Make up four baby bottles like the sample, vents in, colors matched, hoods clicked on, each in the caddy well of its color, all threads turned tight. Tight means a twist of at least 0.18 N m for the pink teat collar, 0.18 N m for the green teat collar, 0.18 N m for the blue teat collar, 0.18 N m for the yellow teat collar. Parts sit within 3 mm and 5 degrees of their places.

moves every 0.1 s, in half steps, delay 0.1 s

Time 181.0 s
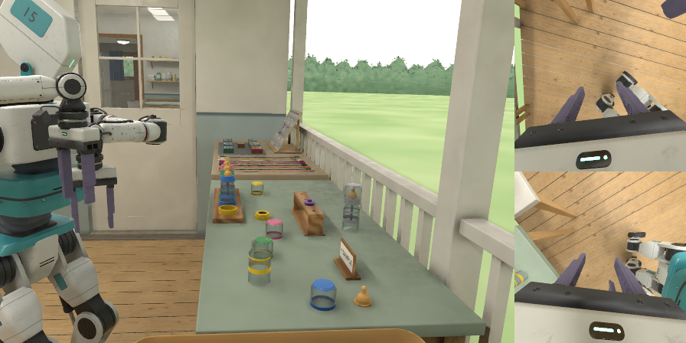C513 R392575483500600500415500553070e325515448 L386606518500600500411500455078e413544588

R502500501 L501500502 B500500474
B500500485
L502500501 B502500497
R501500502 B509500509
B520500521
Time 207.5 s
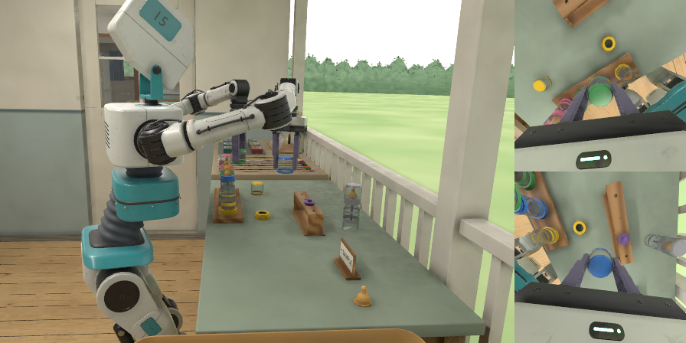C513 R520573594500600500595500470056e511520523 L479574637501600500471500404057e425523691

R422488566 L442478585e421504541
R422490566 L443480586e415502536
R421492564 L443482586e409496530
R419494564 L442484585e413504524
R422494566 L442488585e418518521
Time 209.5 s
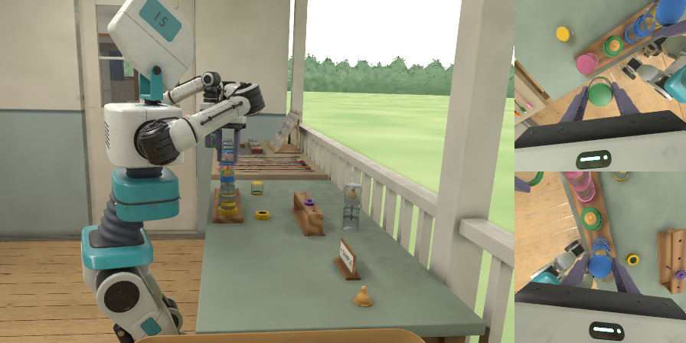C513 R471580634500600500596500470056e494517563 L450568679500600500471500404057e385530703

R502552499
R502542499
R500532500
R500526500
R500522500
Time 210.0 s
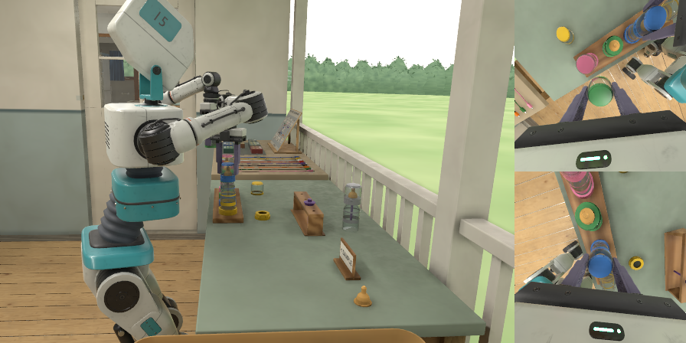C513 R472590634500600500595500470056e496522563 L450568679500600500471500404057e385530703

R500526500
R500526500
R500522500
R500510500
R500498500
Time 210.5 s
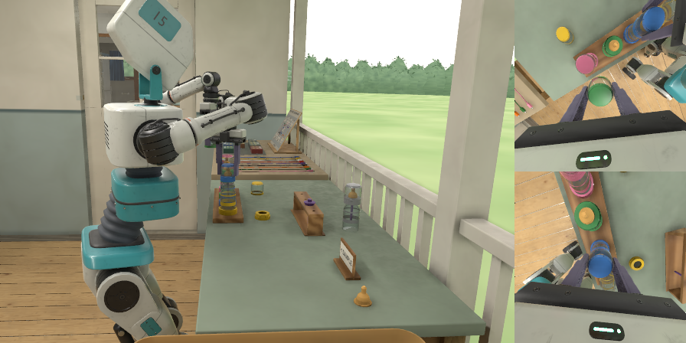C513 R472590634500600500595500470056e496522563 L450568679500600500471500404057e385530703

R500490500
R500484500
R500486500
hold
hold
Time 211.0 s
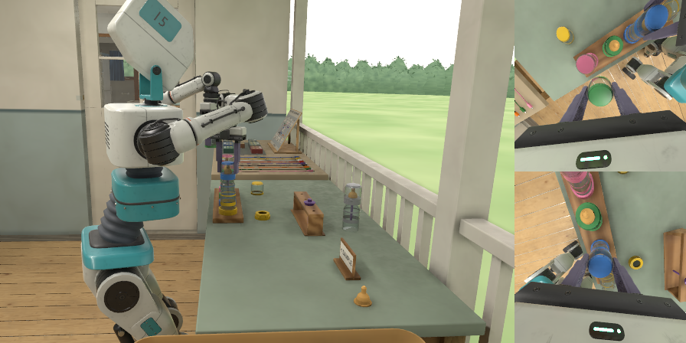C513 R472588634500600500596500470056e496521563 L450568679500600500471500404057e385530703

hold
R500506500
R500512500
R500512500
R500506500500500500518
hold
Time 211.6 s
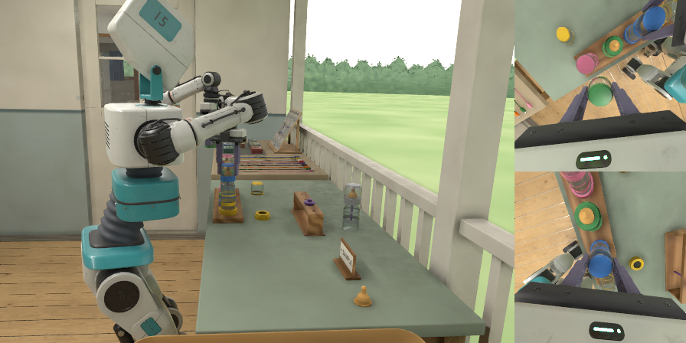C513 R472590634500600500595500470056e496522563 L450568679500600500471500404057e385530703

hold
hold
R500500500
hold
R500498500
R498476499
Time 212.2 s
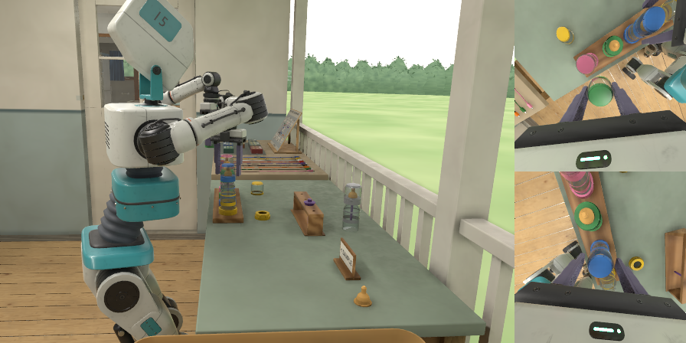C513 R472590634500600500595500470074e496522563 L450568679500600500471500404057e385530703

R499452498500500500460 L501498498
R509432495 L511490488
R522424491 L524482476
R551450476 L541486456
R578482460 L553496442
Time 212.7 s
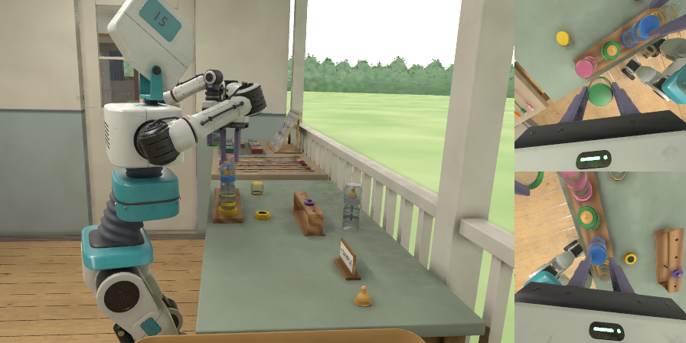C513 R477574631500600500596500470034e496515559 L455566674500600500471500404057e392527702

R592502453 L558506436
R594508452 L554514437e566480482
R590510454 L545526449
R590512454 L533532463
R590514454 L517536480
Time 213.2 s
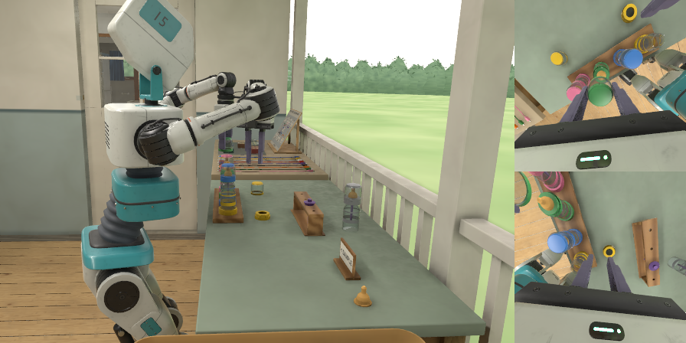C513 R502576618500600500596500470034e506518544 L468571659499600500471500404057e408524698

R591516456 L506534494
R591516456 L500528500
R590518454 L499520502
R588520454 L500510500
R589524456 L500502500
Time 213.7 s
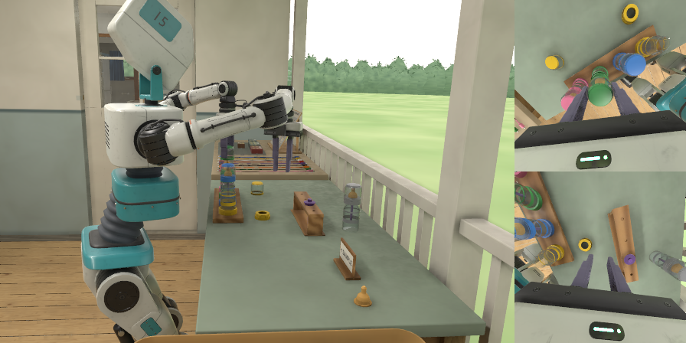C513 R527581606499600500596501470034e510523533 L469577658500600500471500404057e408527699

R589528456 L500500500
R585532457
R569540464
R549544477
R526540488
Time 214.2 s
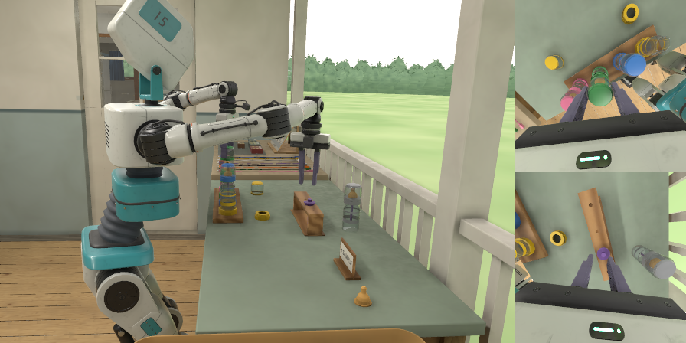C513 R547591596499600500596501470034e513530529 L469577658500600500471500404057e408527699

R510536497
R500528500
R500520500
R500510500
hold
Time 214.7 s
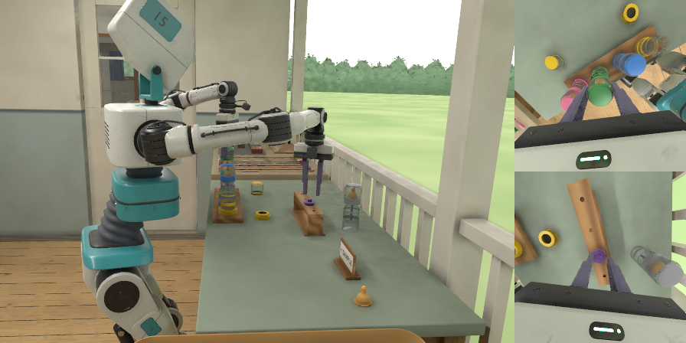C513 R548598595500600500595500470034e513533529 L469577658500600500471500404057e408527699

hold
R494514502 L501526502
R490528503 L501552502
R494530502 L501554502
R499518502 L500542500
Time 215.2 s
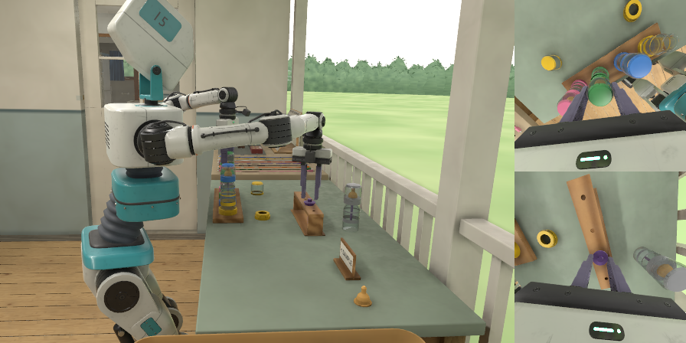C513 R547602596500600500595500470034e514535528 L469586659500600500471500404057e408530700

R500510500 L500532500
L500528500e498504501
Re499494498 L500524500
L500526500
hold
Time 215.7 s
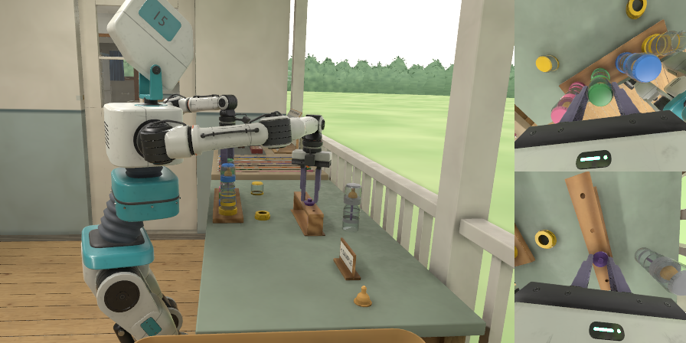C513 R547603595500600500595500470034e514535528 L469591659500600500471500404057e407531700

hold
L500510500
L500498500
L500490500
L500484500
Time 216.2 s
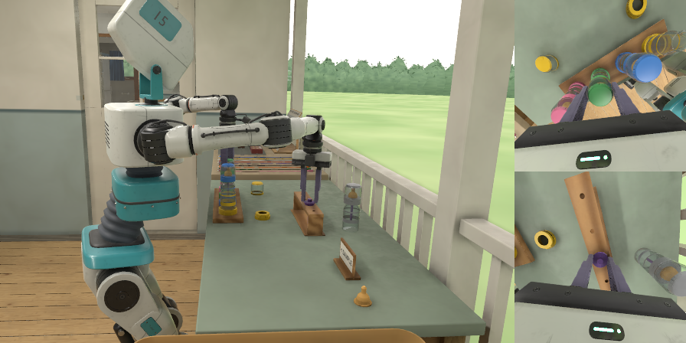C513 R547604596500600500595500470034e514535528 L469590659500600500471500404057e407531700

hold
L500494500
hold
R500500500500500500466
hold
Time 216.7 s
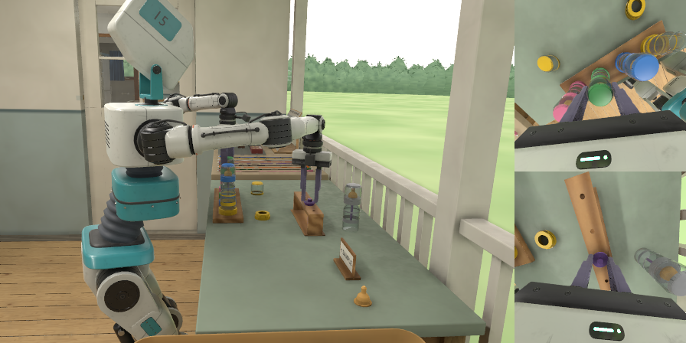C513 R547603596500600500595500470034e514535528 L469588659500600500471500404057e407530700

hold
hold
hold
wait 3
L500506500
L500512500
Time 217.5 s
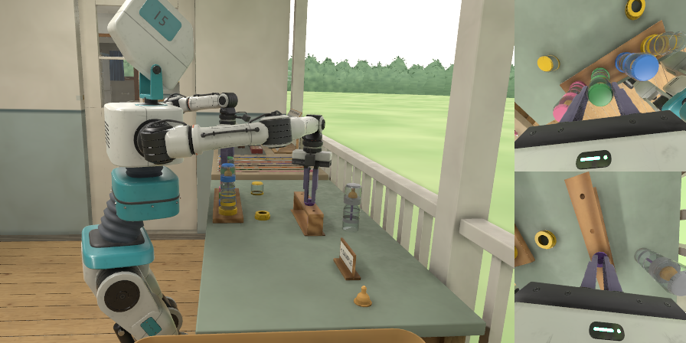C513 R547603596500600500595500470014e514535528 L469589659500600500471500404057e407530700

L500512500
L500508500500500500517
hold
hold
hold
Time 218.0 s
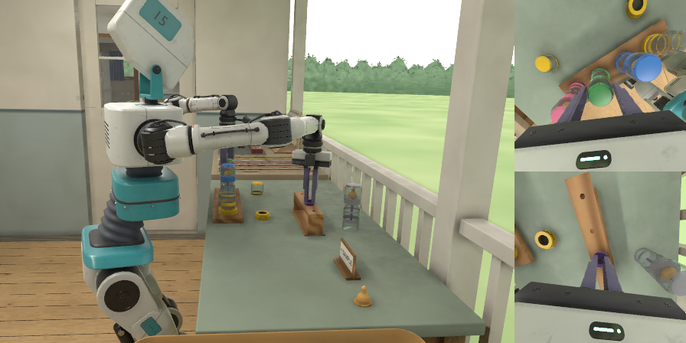C513 R547603596500600500595500470014e514535528 L469590659500600500471500404072e407531700

R500496500 L500496500
R500476500 L500478500
R500452500 L500454500
R498426501 L499430498500498500500
R498408501 L506422500500494500500
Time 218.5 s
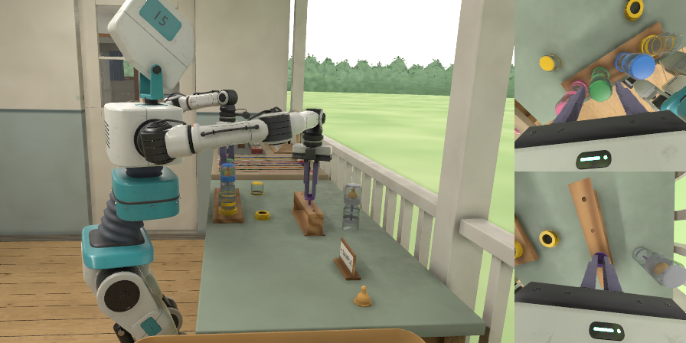C513 R547594596500600500596500470014e513530529 L469581659500600500472500404074e408528700

R492402500 L535454504500484500500
R478412505 L562500506500474500500
R451436511 L572538509501468502500e550502480
R421458514 L569558508502466499500
R407468516 L565566507501466498500
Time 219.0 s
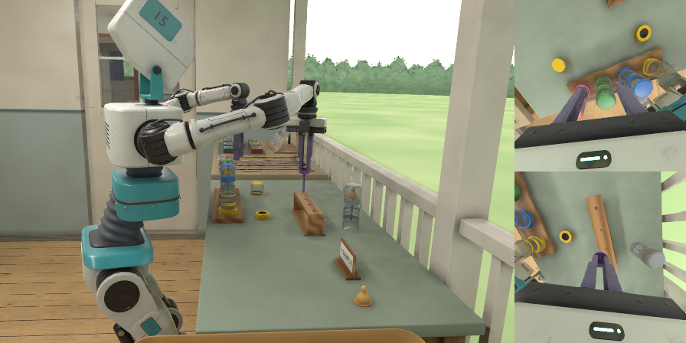C513 R536573598501600500596499470014e510520528 L484582660499600500495500400074e419526695

R405474517e491474492 L561572507499468498500
R403478517 L555578508499468498500
R403480517 L550578506501468498500
R401480518 L537572503501470498500
R401482520 L524564503501476498500e517520493
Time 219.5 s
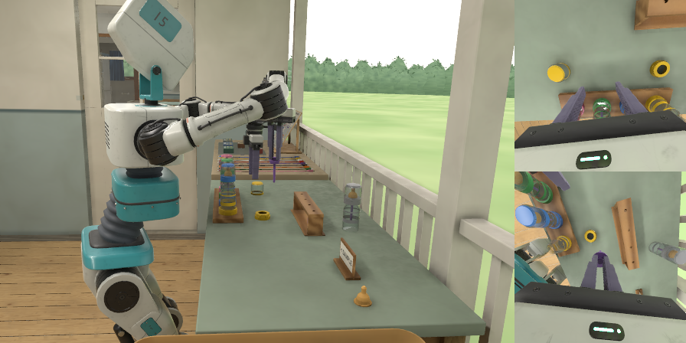C513 R510567602501600500595499470014e508514528 L498601662499600500525500403074e429535691

R401484520 L511538503
R401486518 L502512501500496500500
R401488518 L500502500
R405492517
R417500515
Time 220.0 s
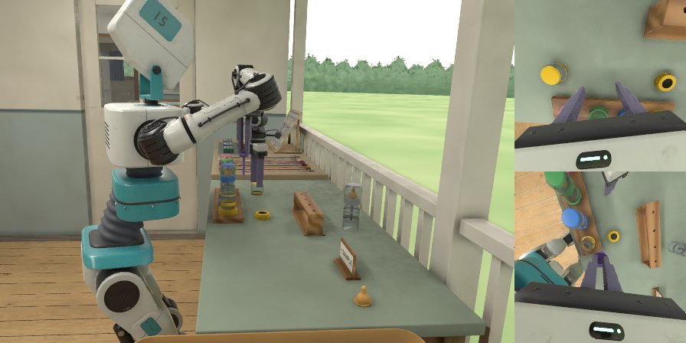C513 R483563607501600500595499470014e504508536 L499606662499600500531500405074e430536690

R433508512
R462520507
R489530504
R500530500
R502522499
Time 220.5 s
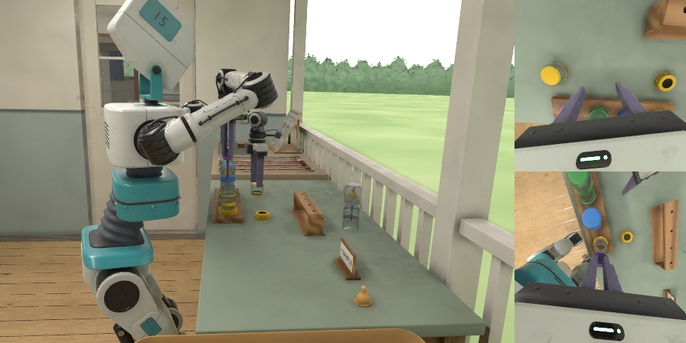C513 R474568609500600500595500470014e502508540 L499606662500600500531500405074e430536691

R500510500
hold
hold
R502530499
R504562501e510520499
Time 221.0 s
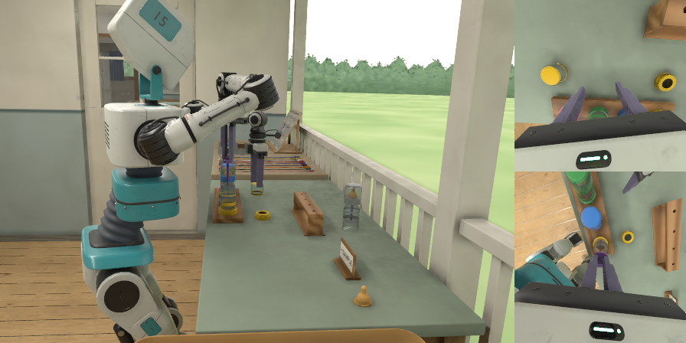C513 R474572609500600500595500470014e504511540 L499606662500600500531500405074e430536691

R502580501
R500578500
R500560500
R500538500
R500522500
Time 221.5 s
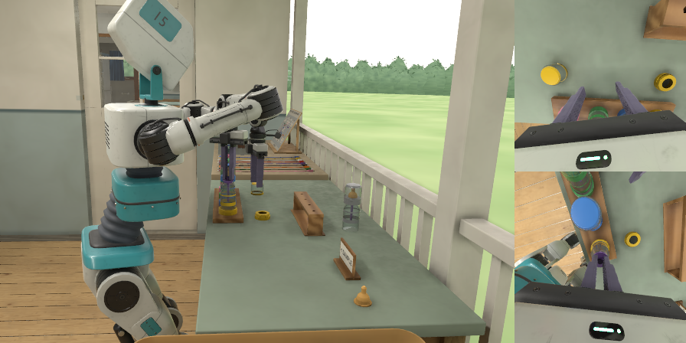C513 R474590609500600500596500470014e506518541 L499606662500600500531500405074e430536691

R500512500
R500506500
hold
hold
R500500500500500500516
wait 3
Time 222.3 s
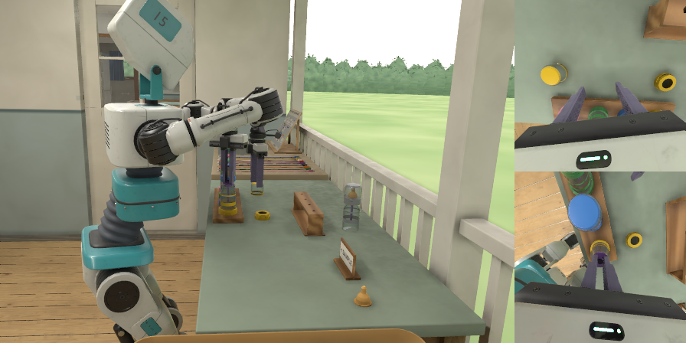C513 R474592609500600500595500470014e506518541 L499606662500600500531500405074e430536691

hold
hold
R500496500500500500509 L499498498500498500504
R500476500 L502492487500492500500
R504456493 L504488474499482498500
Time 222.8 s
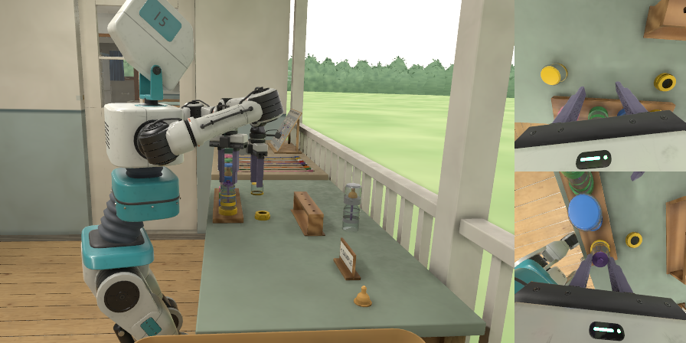C513 R474591609500600500596500470039e506517541 L499606662499600500532500405074e430536690

R524462461500504500500 L507488456500472500500
R547482429500506500500 L509492441500466500500
R559496411500506500500 L511496432500464500500
R558502409500508500500 L511500432500462500500
R556504410498508501500 L511502434500462500500e532490469
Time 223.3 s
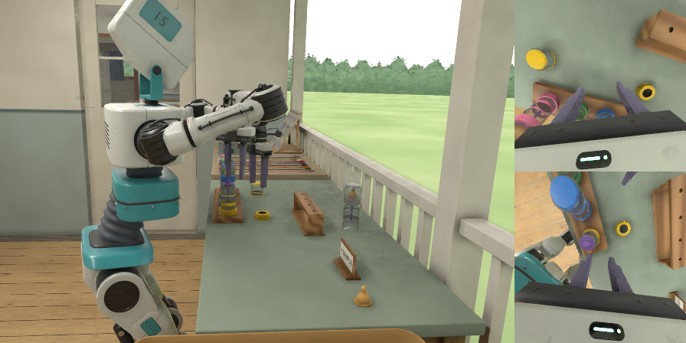C513 R484584593500600501594500466039e510517519 L501604647500600500558500418078e438534684

R558506409498508501500 L511504434500462500500
R558508409498508501500 L511504434500462500500
R558508409498506501500e484518400 L509506434499462498500
R557506412499506498500 L510508436499462498500
R557506412499508498500 L510510436500462500500
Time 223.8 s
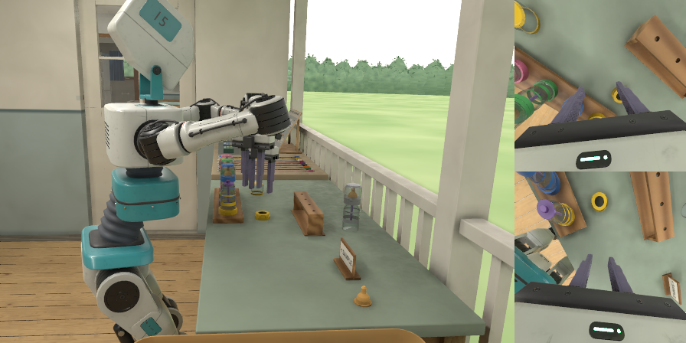C513 R499586571499600501592501460039e509522496 L504605631500600501581500442078e445533677

R559510411498508501500 L509514434498464501500
R559512411498508501500 L510516436498464499500
R557510412498508499500 L510520449499468498500
R556508410498508499500 L507524462500474500500e517502472
R559510411498508499500 L502530479500484500500e510508484
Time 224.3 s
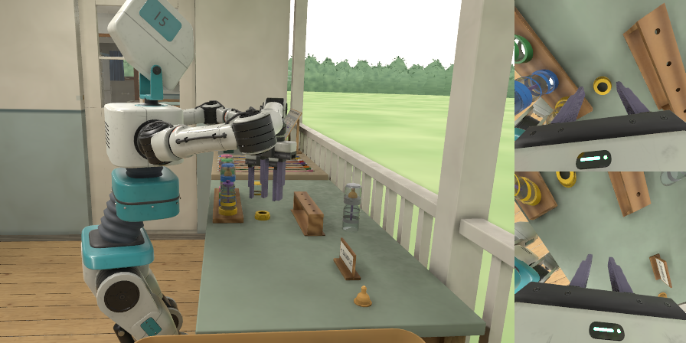C513 R516589544500600501588500453039e497532470 L507610613500600501597500475078e454535665

R559512411499508498500 L500532494e503514497
R557512412500506500500 L500528500
R557512412498506501500 L500520500
R559512411498508499500
R557514412499508498500 L500504500
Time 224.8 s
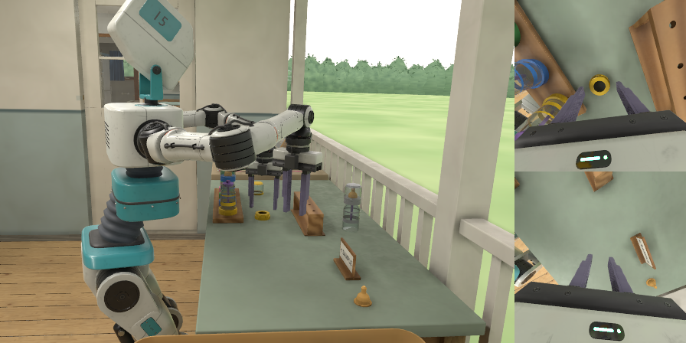C513 R532592519499600501585501447039e488538459 L507617611500600501598500479078e454538664

R557514412499508498500
R559514411499508498500
R559516411498508499500
R559516411498508499500
R557518414499506498500
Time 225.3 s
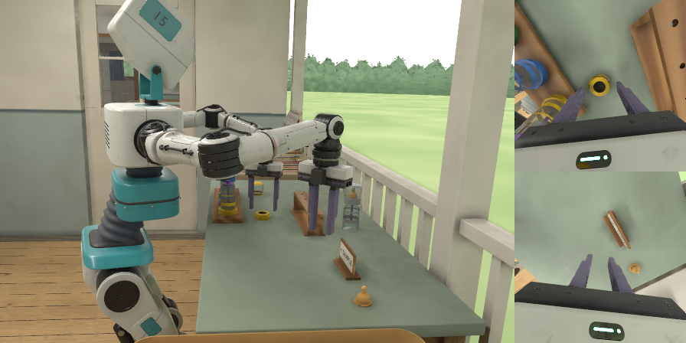C513 R547596495499600501581501441039e484540456 L507617611500600501598500479078e454538664

R557520414499506498500e507494508
R557522414498508499500
R557524418498508499500
R550532430498506499500
R538534447499506496500
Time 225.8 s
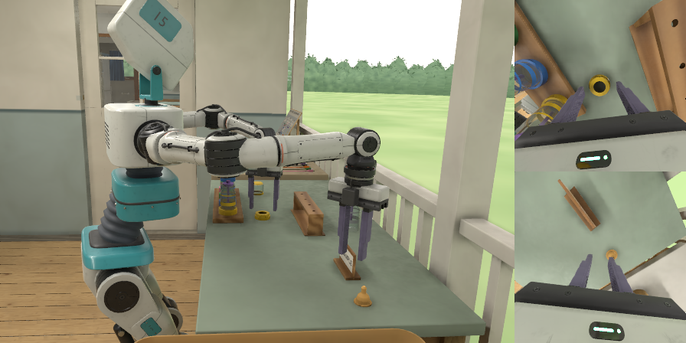C513 R562603471499600501576501435039e489540460 L507617611500600501598500479078e454538664

R522536470
R508534493
R502528501
R501520502
R500510500
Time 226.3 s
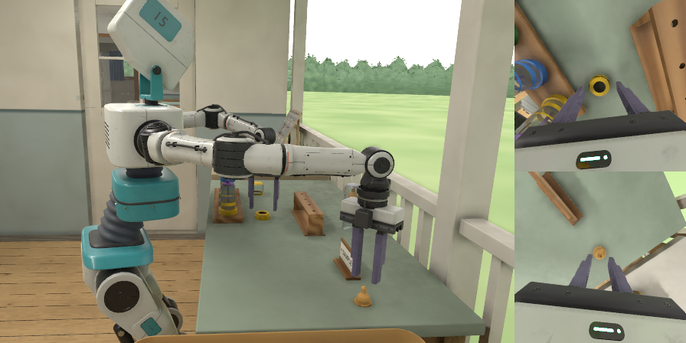C513 R566611466500600500575500434039e491541461 L507617612500600501598500479078e454538664

R500504500
hold
hold
R499520502 L498520501
R499540502 L496540501498500501500
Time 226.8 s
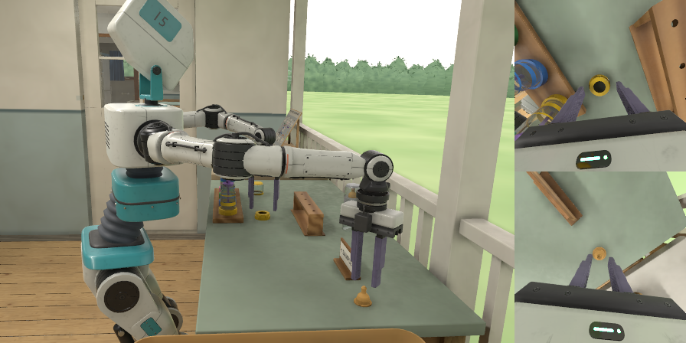C513 R566614466501600500575500434039e491542461 L507618612500600501598500479078e454539664

R498546501499500502500 L498540501
R501542502 L500528500
R501532502 L499514498
R500520500
R500508500 L500500500
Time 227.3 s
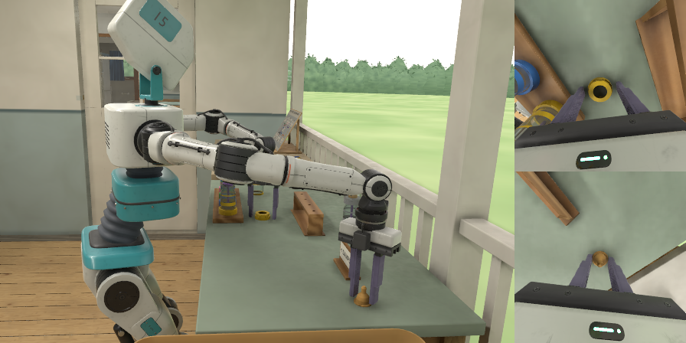C513 R566624466499600500575500434039e492544462 L506625611500600500598500479078e455543664

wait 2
R500500500500500500497 L500500500500500500497
L500500500500500500496
R500500500500500500496
hold
L500500500500500500497
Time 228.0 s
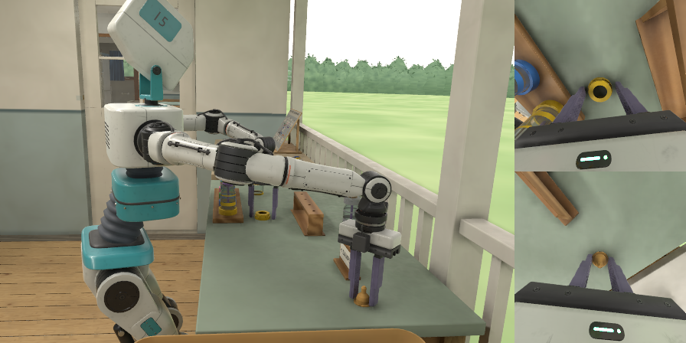C513 R566624466500600500575500434035e492544462 L506625611500600500598500479074e455543664

R500500500500500500497
L500500500500500500497
R500500500500500500497
L500500500500500500497
R500500500500500500497
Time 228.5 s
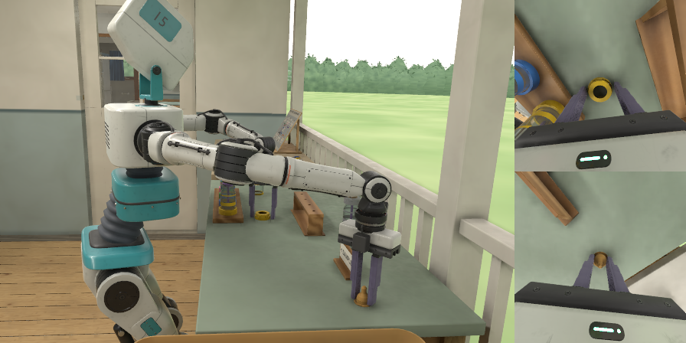C513 R566624466500600500575500434029e492544462 L506625611500600500598500479064e455543664

L500500500500500500497
hold
R500500500500500500497 L500500500500500500497
hold
L500500500500500500497
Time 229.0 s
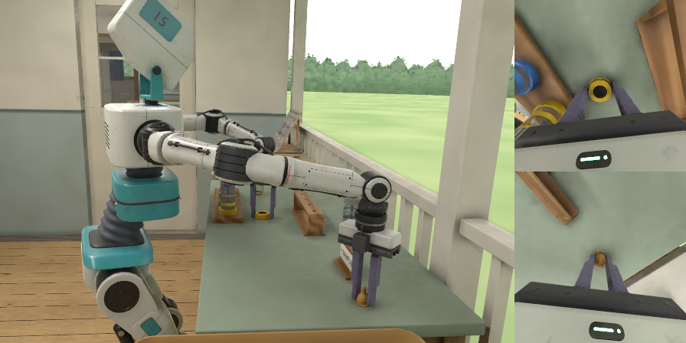C513 R566624466500600500575500434025e492544462 L506625611500600500598500479057e455543664

hold
hold
R500500500500500500497
R500500500500500500496
R500500500500500500508
hold
R500500500500500500508
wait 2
R497478505 L498474501
R490452514500498500500 L498446501500498500500
R476436537500496500500 L495418504500494500500e494454506
R462436560500496500500 L487402506500492500500e488442510
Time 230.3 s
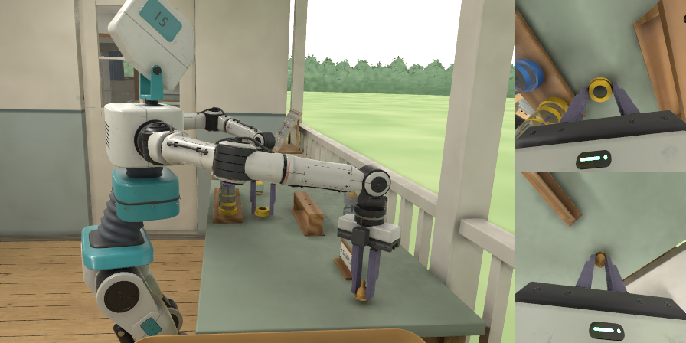C513 R564617469500600500576500435024e489542459 L506617612500600500598500480057e454537665

R452440575500494500500 L476396510500492500500e480438517
R447448581502494501500 L465400515500492500500
R446454583503494503500 L454406520500492500500
R447460585501494504500 L444414523501492502500
R445464586501494502500 L433424529501492502500
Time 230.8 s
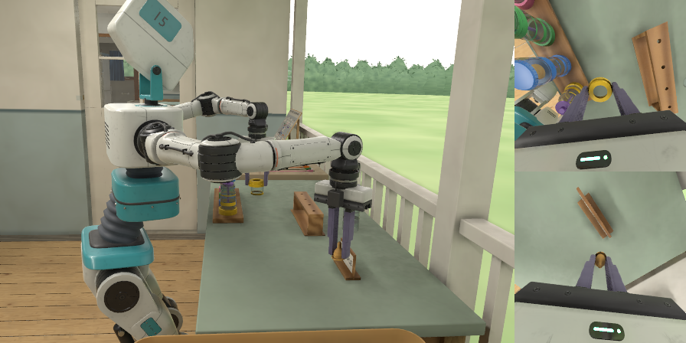C513 R552604487501600500579499439024e484541455 L498592615501600500599499487057e447525671

R443466588501494502500e504488505 L424432533501492502500
R442468591501494502500e511486509 L415442536501492502500
R442470591501494502500e517482516 L411454538501492502500
R442474591501494502500 L407464539501492502500
R443476588502494501500 L403472540499492502500
